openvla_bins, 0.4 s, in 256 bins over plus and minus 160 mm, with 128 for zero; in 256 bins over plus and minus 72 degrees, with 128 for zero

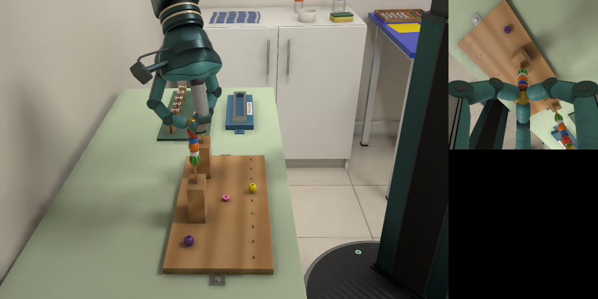R -51 -33 707, 3 87 49, -38 -45 81, 12, tips 0 -14 136, 12 7 136, -12 7 136. Base. Camera 504, -3 -87 -49

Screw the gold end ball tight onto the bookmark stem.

129 128 129 130 201 170 0 128 128 128 128 128 128 128 128 128 128 128 128
